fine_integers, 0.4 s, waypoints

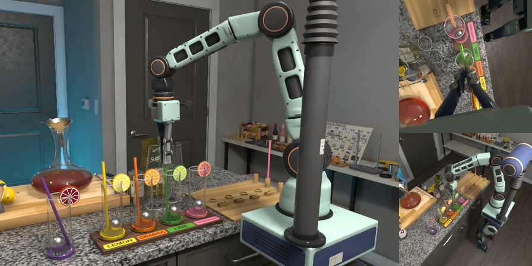R 391 227 1149, 1 -5 -100, -100 0 -1, 6. Base. Camera -521 728 1397, 81 -56 -16, -57 -82 2
39104,22690,114899,22003,-22061,679,646,0,0,0

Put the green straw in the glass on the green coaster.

39096,22693,114699,22003,-22061,685,2258,-6,-1,0
